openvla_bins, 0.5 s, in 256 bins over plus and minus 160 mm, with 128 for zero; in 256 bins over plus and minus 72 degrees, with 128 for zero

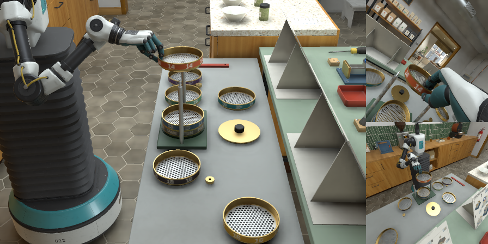R -86 -221 1447, 58 73 36, 80 -42 -43, 0, tips 14 39 124, 24 53 125, 6 55 125, -10 43 56, -22 42 51. Base. Camera 878, -2 -84 -54

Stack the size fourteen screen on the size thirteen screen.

127 210 176 128 128 129 0 128 128 128 128 128 128 128 128 128 128 128 128 128 128 128 128 128 128
